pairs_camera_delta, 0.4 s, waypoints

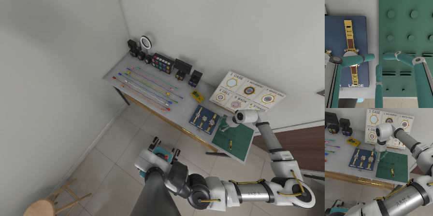R 492 150 907, 1 35 94, 46 83 -32, 22, tips 0 -17 199, 15 9 200, -15 9 199. Base. Camera 950, -1 -36 -93

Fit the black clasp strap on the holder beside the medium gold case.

position x=+68 y=+126 z=-49 rotation rx=-0.7 ry=-11.5 rz=-30.2 grip=+1 thumb thumb_x=+0 thumb_y=+0 thumb_z=+0 index index_x=+0 index_y=+0 index_z=-1 middle middle_x=+0 middle_y=+0 middle_z=+0 | base forward=+0 left=+0 turn_left=+0.0
